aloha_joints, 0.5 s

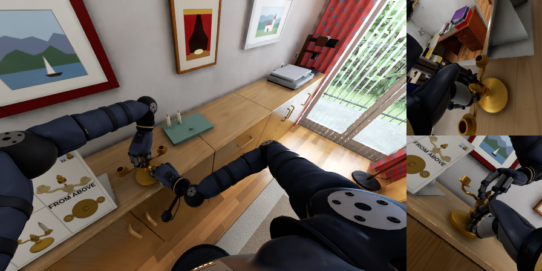R joints 54 30 -103 115 -37 -61 99, 485 61 40, 56 33 -76, 65 38 65, 1, tips 15 39 124, 23 56 125, 7 56 125, -10 40 66, -21 39 60. L joints 92 3 -107 59 111 -113 -161, 532 87 118, 0 0 -100, 81 -59 0, 20, tips 14 -29 124, 23 -65 126, 6 -63 125, -10 -41 59, -22 -40 54. Torso joints 789. Base. Camera 140 -5 591, 64 -29 -71, -39 -92 2
[1.606, 0.058, -1.860, 1.022, 1.940, -1.968, -2.813, 0.21, 0.014, -0.029, 0.124, 0.023, -0.065, 0.126, 0.006, -0.063, 0.125, -0.010, -0.041, 0.059, -0.022, -0.040, 0.054, 0.941, 0.532, -1.800, 2.001, -0.641, -1.061, 1.732, 0.02, 0.015, 0.039, 0.124, 0.023, 0.056, 0.125, 0.007, 0.056, 0.125, -0.010, 0.040, 0.066, -0.021, 0.039, 0.060, 0.789, 0.000, 0.000, 0.000]

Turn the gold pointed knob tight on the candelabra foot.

[1.594, 0.064, -1.845, 0.987, 1.961, -1.963, -2.747, 0.22, 0.014, -0.028, 0.124, 0.023, -0.065, 0.126, 0.006, -0.065, 0.125, -0.010, -0.041, 0.060, -0.021, -0.040, 0.054, 0.936, 0.525, -1.805, 1.979, -0.639, -1.051, 1.738, 0.22, 0.014, 0.019, 0.127, 0.023, 0.055, 0.125, 0.007, 0.056, 0.125, -0.010, 0.040, 0.066, -0.021, 0.039, 0.060, 0.788, 0.000, 0.000, -0.001]
